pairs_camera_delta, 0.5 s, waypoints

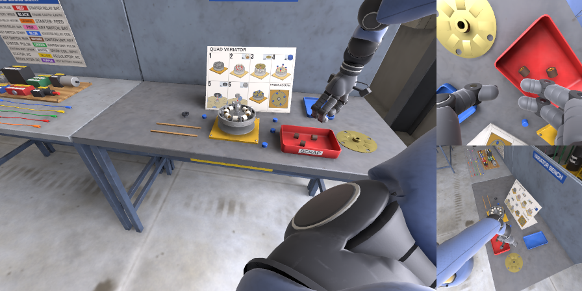R 412 -109 748, -5 72 69, -85 33 -41, 32, tips 0 -28 159, 15 27 160, -15 26 160. Base. Head -43 39. Camera 483, 0 -78 -63

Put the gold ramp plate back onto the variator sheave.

position x=+143 y=+57 z=+10 rotation rx=-3.8 ry=-17.0 rz=-19.3 grip=+1 thumb thumb_x=+0 thumb_y=+0 thumb_z=+0 index index_x=+0 index_y=+0 index_z=+0 middle middle_x=+0 middle_y=+0 middle_z=+0 | base forward=+0 left=+0 turn_left=+0.0
